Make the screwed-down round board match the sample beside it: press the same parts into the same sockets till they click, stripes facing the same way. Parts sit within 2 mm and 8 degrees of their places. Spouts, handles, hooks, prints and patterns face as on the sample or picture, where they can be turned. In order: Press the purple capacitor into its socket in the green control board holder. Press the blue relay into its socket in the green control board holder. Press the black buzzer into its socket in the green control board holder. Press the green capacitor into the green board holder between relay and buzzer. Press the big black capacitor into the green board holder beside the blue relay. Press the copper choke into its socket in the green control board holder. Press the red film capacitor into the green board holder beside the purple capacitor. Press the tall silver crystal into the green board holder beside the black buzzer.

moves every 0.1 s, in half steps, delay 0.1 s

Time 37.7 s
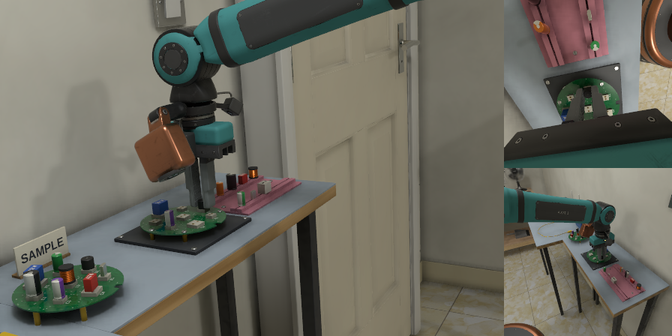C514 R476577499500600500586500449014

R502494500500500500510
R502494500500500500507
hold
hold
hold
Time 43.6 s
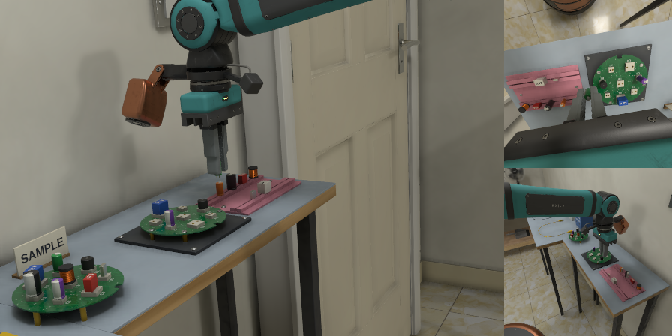C514 R482566505500600500448500414011

R474498491500598500500
R472498493500598500500
R470496493500598500500
R468498494500598500500
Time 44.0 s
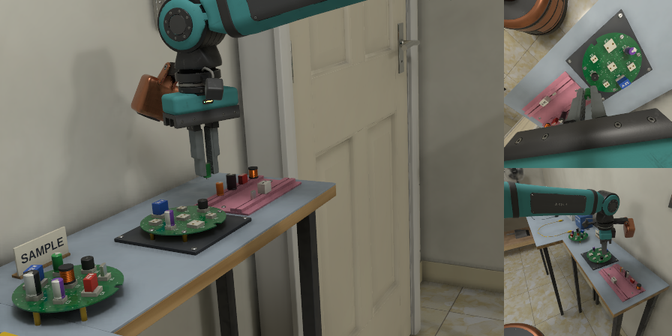C514 R478566503500600500412500452011

R466498494500598500500
R466498494500598500500
R466500494500598500500
R468504494500596500500
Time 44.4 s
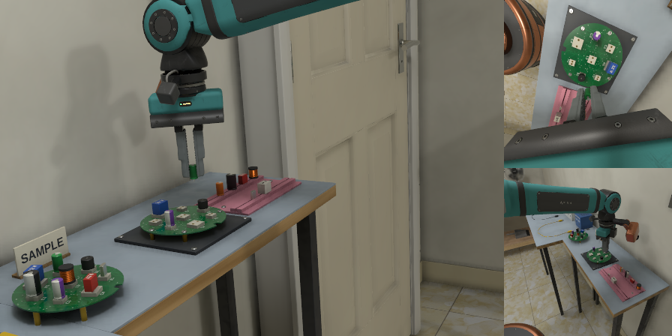C514 R473566503500600500400500503011

R473516495500584500500
R477524496500570500500
R485530497500546500500
R493532497500526500500
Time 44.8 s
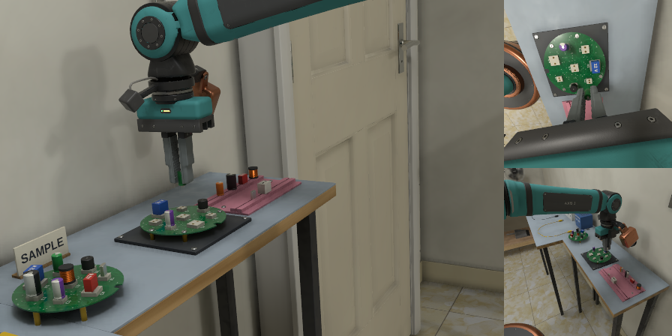C514 R468568502500600500411500546011

R498524498
hold
hold
hold
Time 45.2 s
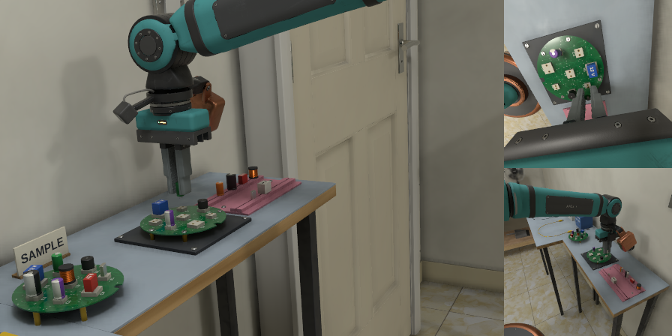C514 R467572502500600500415500553011

hold
hold
hold
R502498500500502500500
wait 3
R502506500
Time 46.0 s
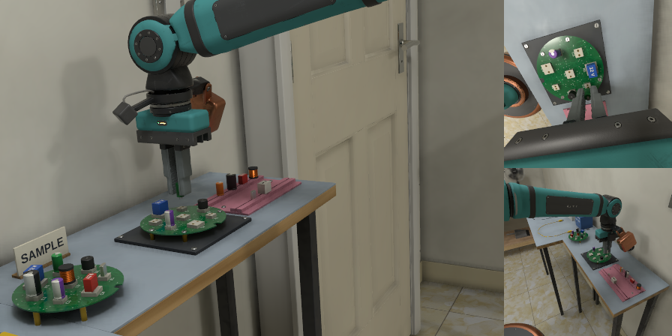C514 R467572502500600500415500553011

R502516500
R502522500
R502522500
R502518498
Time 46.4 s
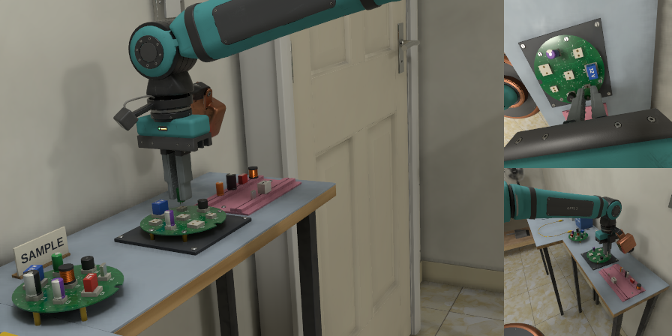C514 R467575502500600500415500553011

R502516498
R502516500
R502516500
R502520500
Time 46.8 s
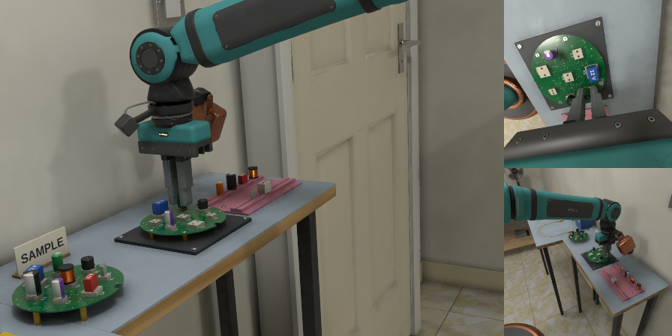C514 R467577502500600500415500553011

R502524500
R502524500
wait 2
R502516500
R502510500
R502502500
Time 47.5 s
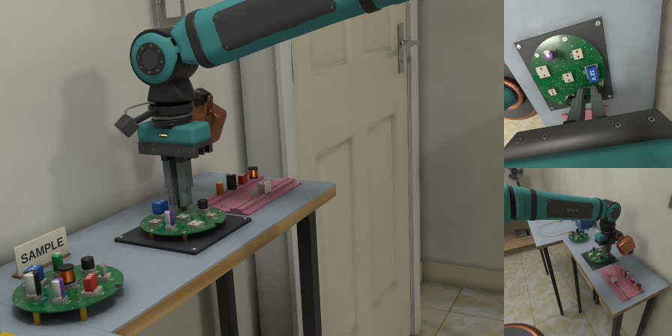C514 R467577502500600500415500553011

R502496500
R502494500
hold
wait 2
R502494500500500500510
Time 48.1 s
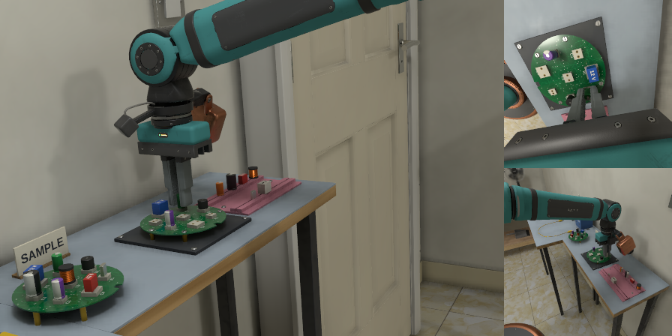C514 R467577502500600500415500553011

R502494500500500500507
hold
hold
hold
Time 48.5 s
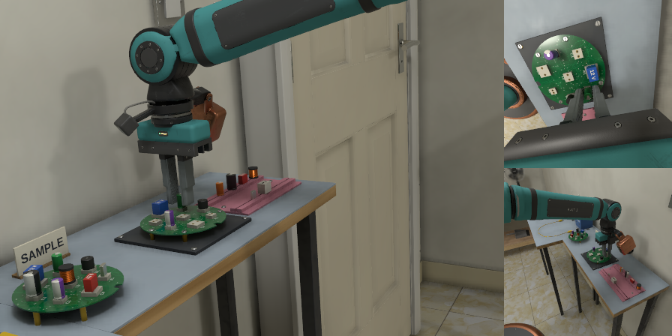C514 R467577502500600500415500553018

hold
R502484500
R505466503500500500503
R514446520
R526436542500500500505
R543450575
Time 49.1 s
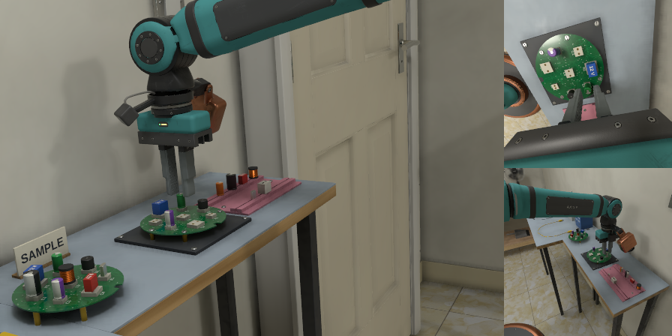C514 R468572503500600500415500553025

R558472603500498500504
R570490623
R576500630500498500503
R572508623
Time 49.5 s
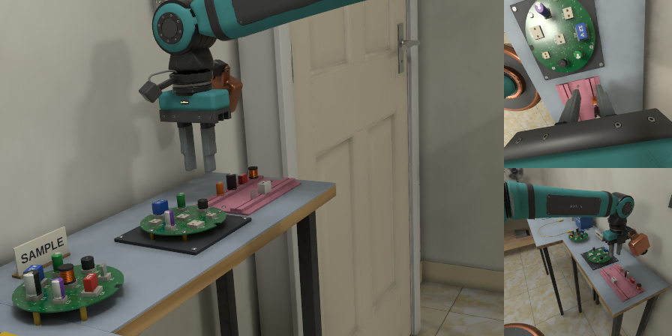C514 R477567519500600500415500553032

R563516608
R545526577
R527532546
R512526518
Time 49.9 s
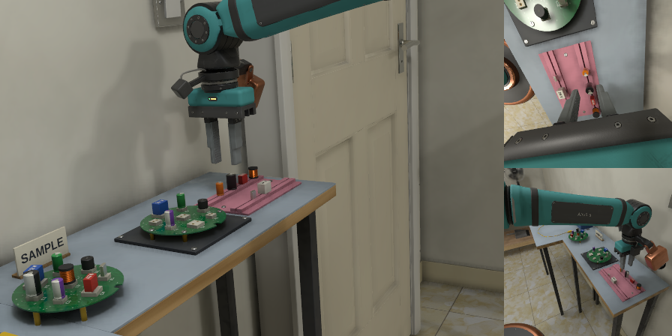C514 R486570535500600499415501552032

hold
R502504500
hold
hold
hold
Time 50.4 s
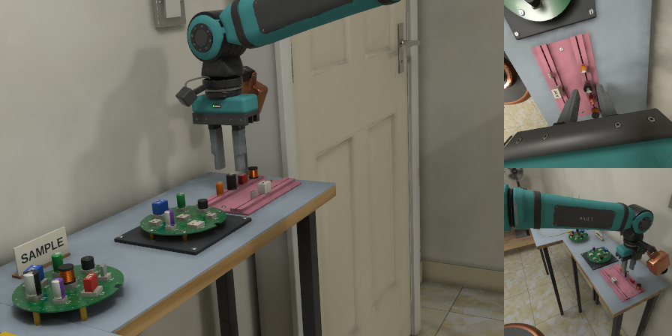C514 R486573536500600500415501552032

hold
hold
R502498498
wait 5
R502506498
R502514498
R502526498
R500534500
R500534500
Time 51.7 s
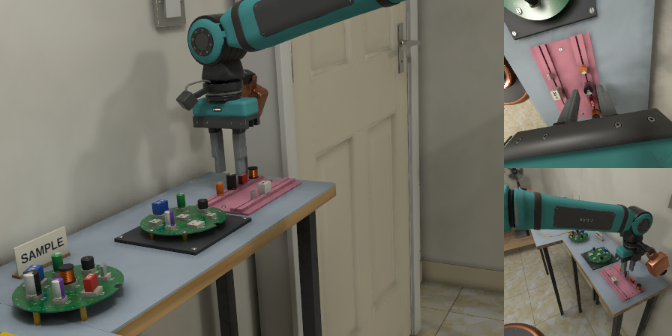C514 R487575536500600500415501552032

R500530500
hold
R502508498
hold
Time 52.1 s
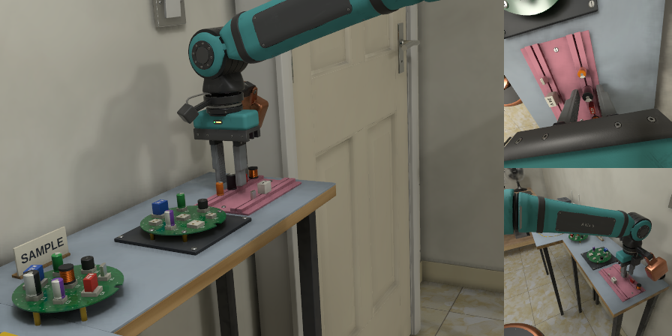C514 R486580536501600500415501552032

R502500498502500500468
hold
hold
hold
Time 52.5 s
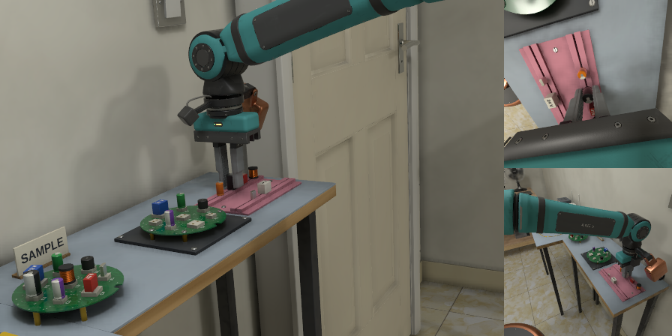C514 R486581536501600500415501552017

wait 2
R502482500
R502464498500498502500
R501434494500492502500
R501412485500482500500
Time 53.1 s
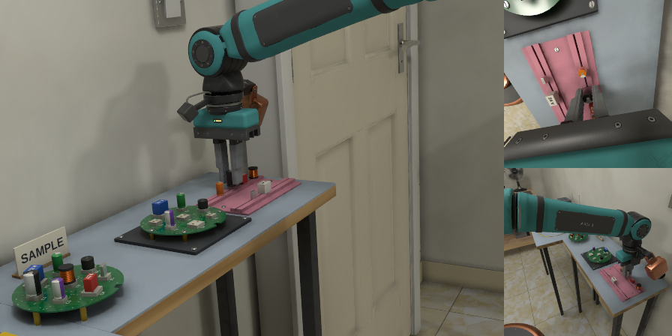C514 R486578536500600500415500552016

R500418469500458500500
R499438451500434500500
R498466437500414500500
R499482431500406500500
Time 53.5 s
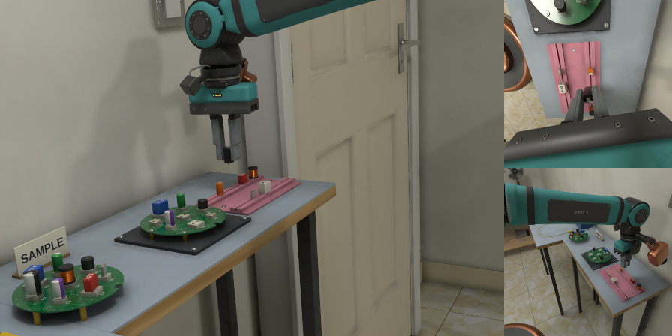C514 R486567532500600501405500531016

R499492429500402500500
R499498429498402500500
R497498429498402500500
R495498432498402500500
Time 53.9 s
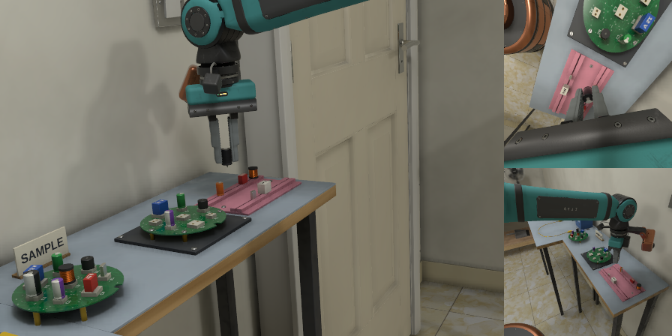C514 R486566521500600501402500479016

R490498435500402500500
R486498438500402500500
R480496441500402500500
R477496443498402500500
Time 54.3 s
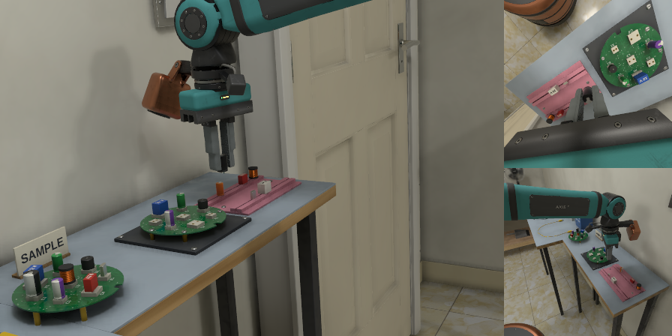C514 R484566511500600501426501432016

R471498446498402500500
R468498449498402500500
R462498450498402500500
R458498453498402500500
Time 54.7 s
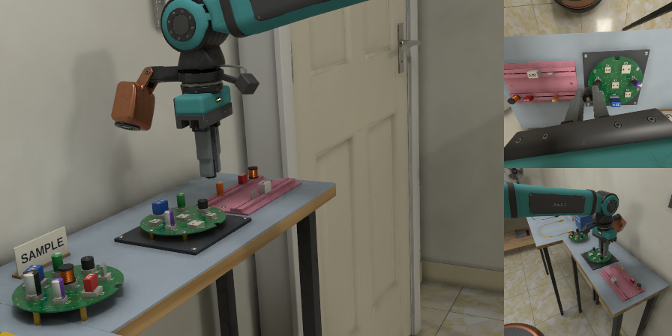C514 R479566503500600500471501404016

R453498456498402500500
R448498461500402500500
R446498462500402502500
R444498464500402502500
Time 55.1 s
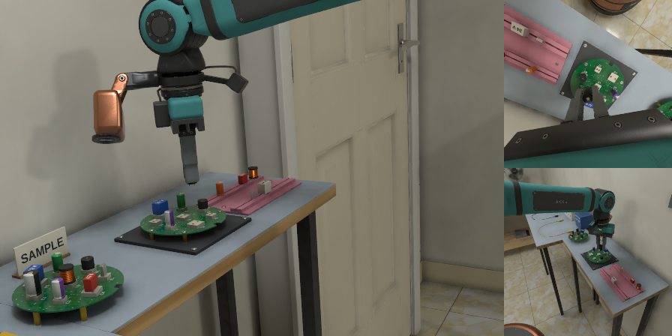C514 R472566496500600500524500403016

R444498464498402500500
R447502465498404500500
R451514469498416500500
R460524473500430500500
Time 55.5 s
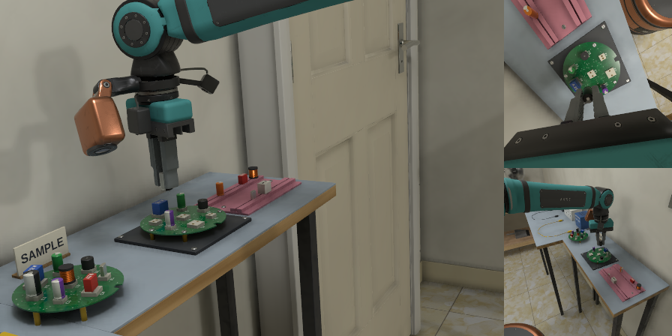C514 R463566490500600500569500428016

R476534482500454500500
R488534492
R497524496
hold
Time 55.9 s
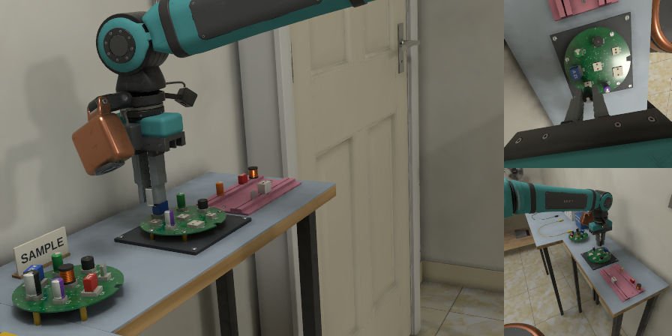C514 R459571488500600500585500448016

hold
hold
R502498500
hold
hold
hold
R502498502
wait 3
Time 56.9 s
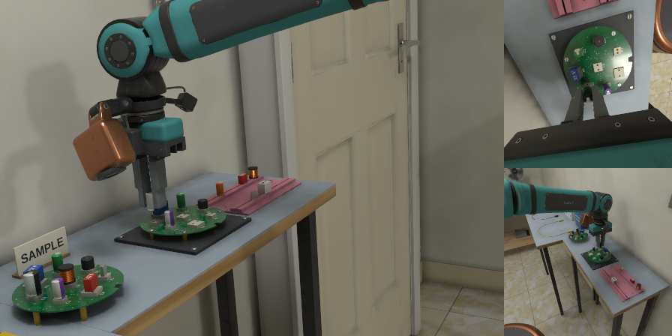C514 R459573488500600500585500448016

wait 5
R502506500
R502514500
R502520500
R502522500
R502520500
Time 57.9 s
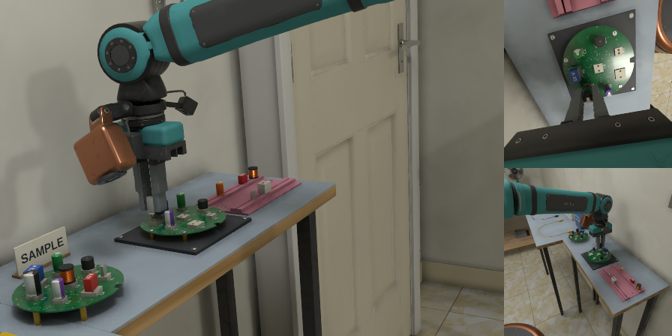C514 R459574488500600500585500448016

R502518500
R502516502
R502516502
R502522502
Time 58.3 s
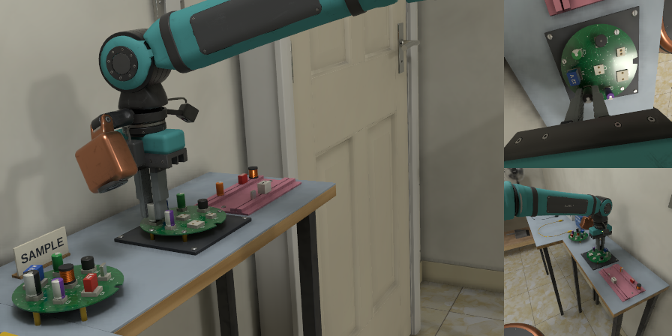C514 R459577488500600500585500448016

R502526500
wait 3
R502518500
R502510500
R502502500
R502496500
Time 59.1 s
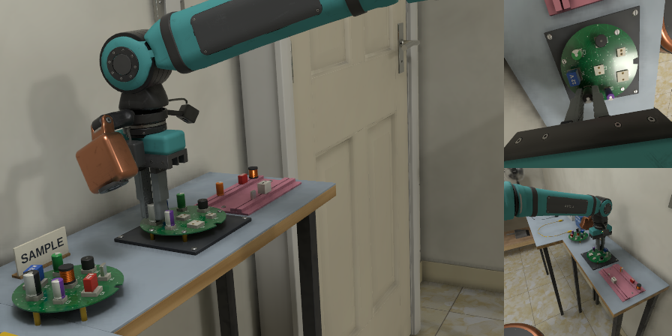C514 R459577488500600500585500448016

R502494500
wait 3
R502494500500500500510
R502494500500500500508
hold
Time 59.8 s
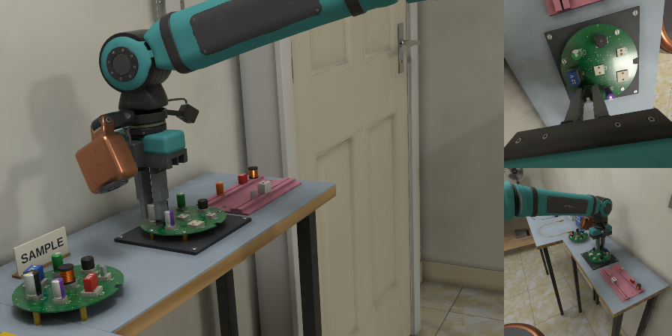C514 R459577488500600500585500448025

hold
hold
hold
R502482500
R505466503
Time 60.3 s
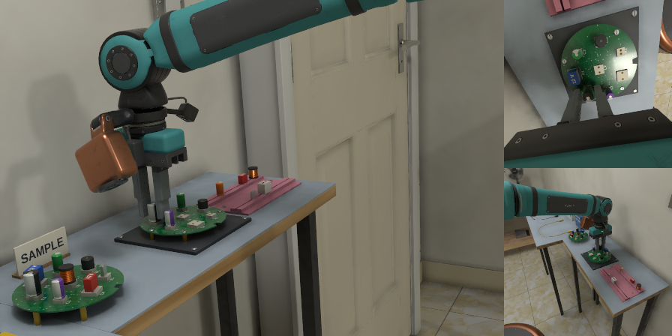C514 R459576488500600500585500448024

R514446520
R526436542
R545448575
R562468602500500500503
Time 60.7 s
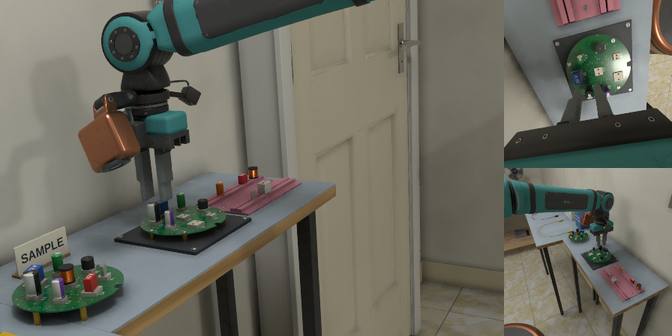C514 R461569491500600500585500448024

R574488620
R578498630
R578500632
R581502633
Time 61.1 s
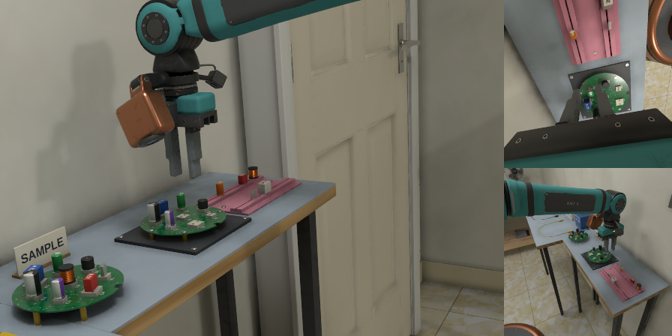C514 R471567509500600499585500448027

R581502633
R581502633502500500504
R581502633
R578502632
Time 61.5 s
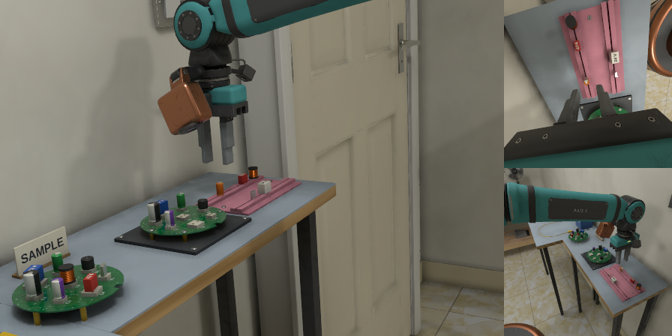C514 R483567530500600499585500448031

R574508622
R565514608
R547524576
R527530544
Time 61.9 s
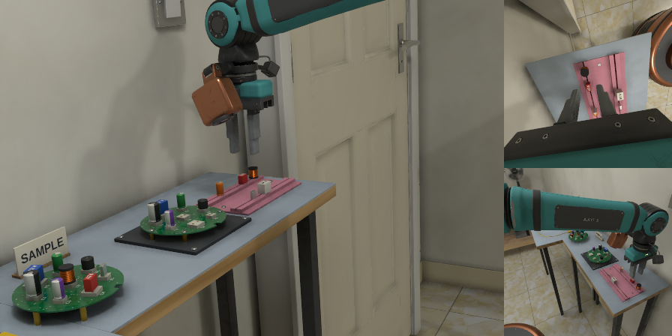C514 R494569549499600499585500448031

R512524518
hold
R502504500
hold
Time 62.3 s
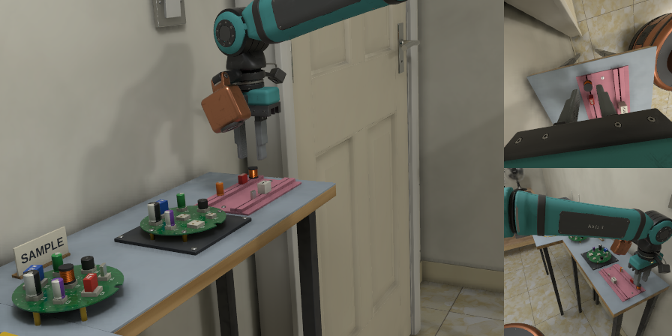C514 R496573553500600500585500448031

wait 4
R499498496
hold
hold
hold
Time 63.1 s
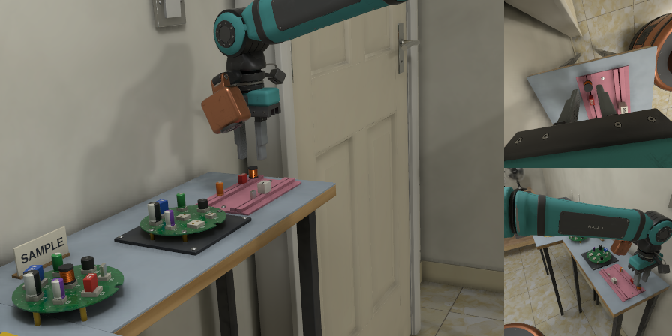C514 R496573553500600500585500448031

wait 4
R502504498
R502514498
R502526498
R502534498
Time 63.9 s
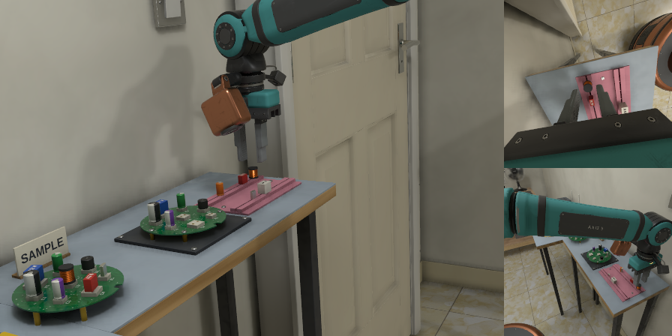C514 R496574552500600500585500448031

R502534498
R502530498
R502520498
hold
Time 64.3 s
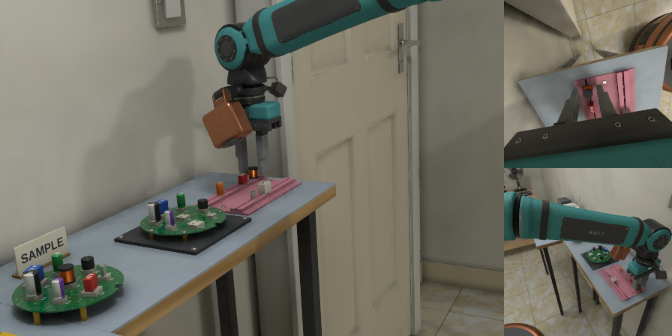C514 R496580552500600500585500448031

hold
R500498498500500500469
hold
hold
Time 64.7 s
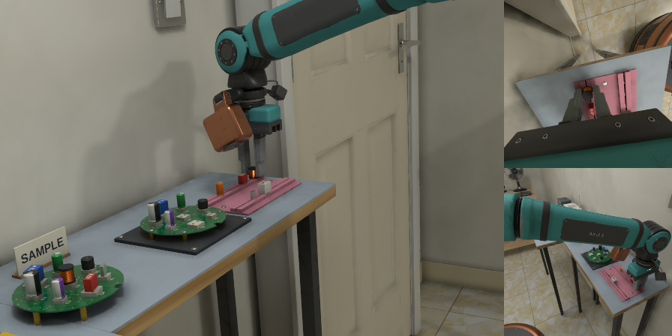C514 R496581552500600500585500448017

hold
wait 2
R502482498
R502464498
R498430492
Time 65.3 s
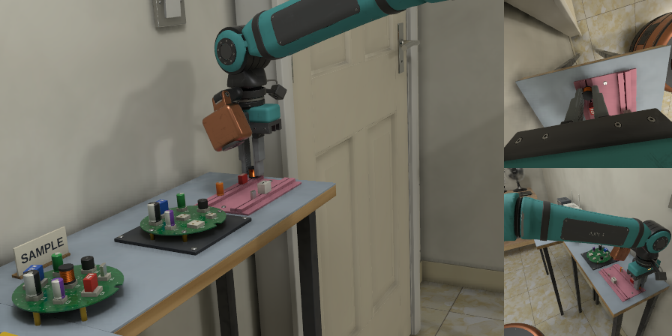C514 R496580552500600500585500448016

R494408481
R477416445
R460440408
R446468376
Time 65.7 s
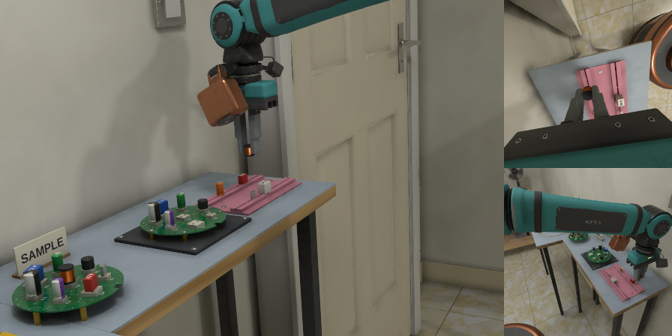C514 R495568548500600500585500448016

R439484363
R438494359
R438498357
R438498355
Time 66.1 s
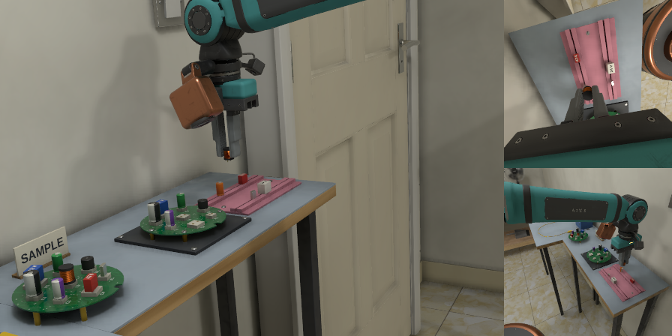C514 R485566528500600500585500448016

R438498355
R438498357
R441500361
R448512380
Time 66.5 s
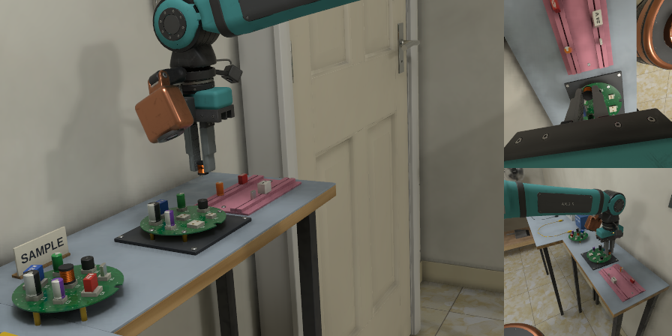C514 R475566506500600501585500448016

R459526404
R474536440
R488536470
R498526488
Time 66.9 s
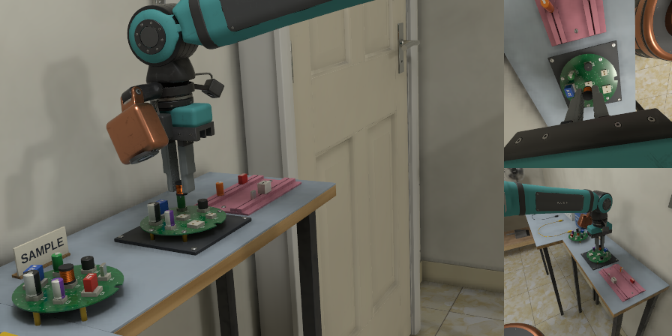C514 R469569492500600500585500448016

hold
hold
hold
hold
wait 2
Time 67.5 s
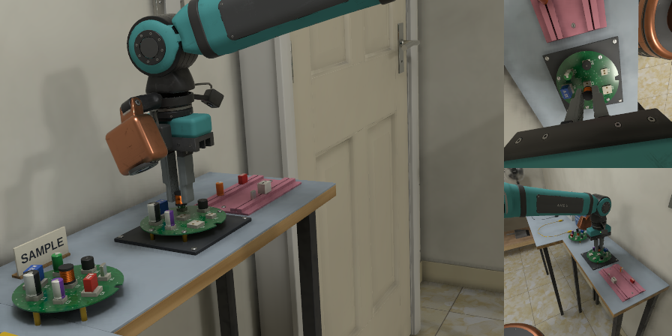C514 R469572491500600500585500448016

R502498502
hold
hold
R502498502
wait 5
R502506500
R502516498
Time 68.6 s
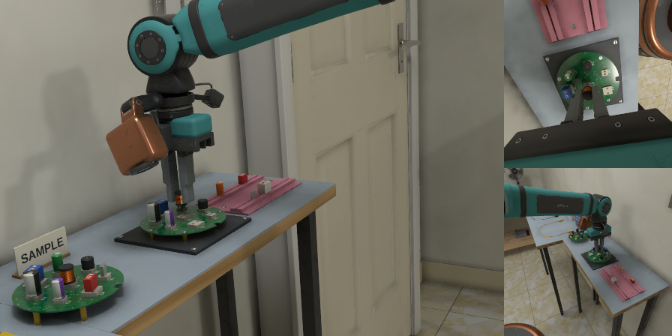C514 R469572491500600500585500448016

R502522498
R502522500
R502520500
R502516500
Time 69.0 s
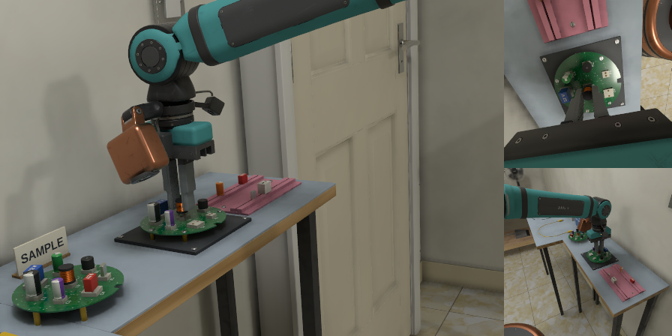C514 R469576491500600500585500448016

R502516500
R502516500
R502520500
R502524500
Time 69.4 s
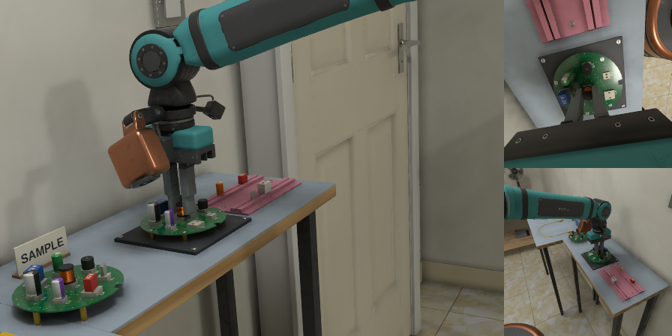C514 R469577491500600500585500448016

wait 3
R502518500
R502510500
R502502500
R502496500
R502494500
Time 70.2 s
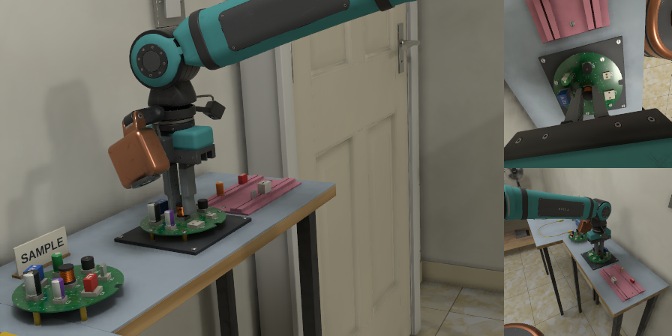C514 R469577491500600500585500448016

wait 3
R502494500500500500510
R502494500500500500508
hold
hold
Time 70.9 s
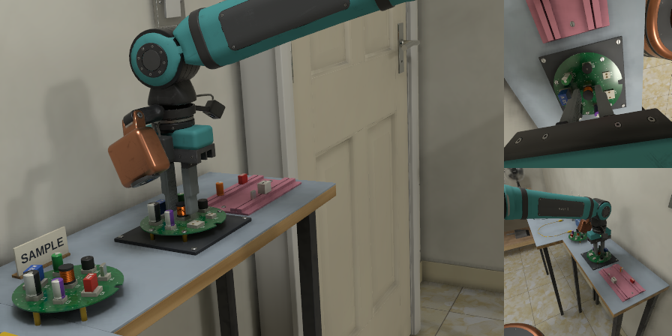C514 R469576491500600500585500448026

hold
hold
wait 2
R502484500
R502468502498502500500
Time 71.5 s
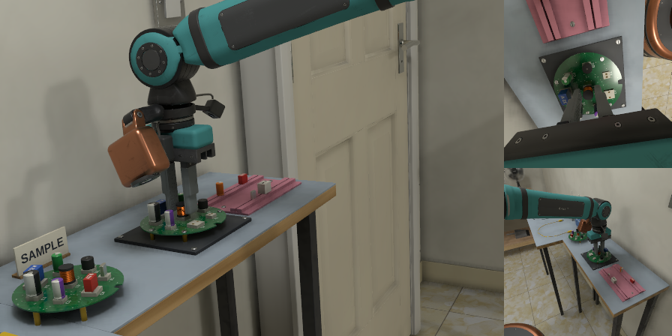C514 R469576491500600500585500448024

R508446511494512503500
R517436525491526508500
R527446548484546513500
R537466564481562520500
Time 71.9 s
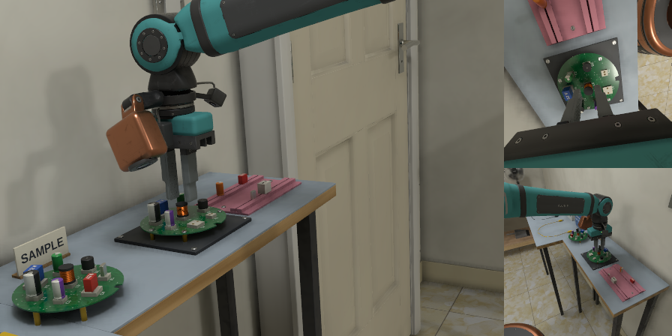C514 R470571492499600498583500444024

R541486578478574525500
R542496583479578527500
R543498585481578530500
R543498587486578531503
